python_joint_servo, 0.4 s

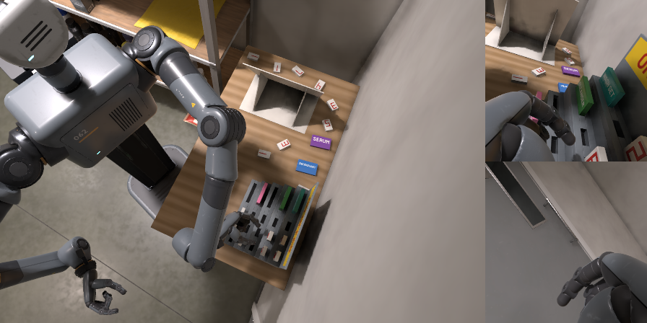R joints 42 83 -123 105 -62 -86 -121, 420 -369 116, 87 44 -21, 47 -87 14, 23, tips 16 19 123, 26 74 125, 6 44 75, -13 40 67. L joints 98 16 -111 69 -105 97 39, 586 78 187, 77 31 -56, 50 -83 23, 22, tips 16 -19 124, 26 -73 125, 6 -43 69, -13 -41 61. Torso joints 779. Base. Camera 614 0 1145, -21 22 -95, 72 69 0
right.servo_j([0.732, 1.449, -2.139, 1.829, -1.083, -1.502, -2.119])
right.gripper.move(0.023)
right.move_thumb(0.016, 0.019, 0.123)
right.move_index(0.026, 0.074, 0.125)
right.move_middle(0.006, 0.044, 0.075)
right.move_ring(-0.013, 0.040, 0.067)
left.servo_j([1.707, 0.285, -1.944, 1.210, -1.830, 1.698, 0.681])
left.gripper.move(0.022)
left.move_thumb(0.016, -0.019, 0.124)
left.move_index(0.026, -0.073, 0.125)
left.move_middle(0.006, -0.043, 0.069)
left.move_ring(-0.013, -0.041, 0.061)
torso.move(0.779)
base.move(0.000, 0.000, 0.000)

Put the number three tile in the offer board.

right.servo_j([0.732, 1.449, -2.139, 1.830, -1.082, -1.502, -2.120])
right.gripper.move(0.024)
right.move_index(0.025, 0.074, 0.125)
right.move_middle(0.006, 0.044, 0.074)
left.servo_j([1.678, 0.677, -1.908, 1.546, -1.698, 1.608, 0.664])
left.gripper.move(0.025)
left.move_thumb(0.016, -0.017, 0.124)
left.move_index(0.026, -0.075, 0.125)
left.move_middle(0.006, -0.044, 0.074)
left.move_ring(-0.013, -0.040, 0.066)
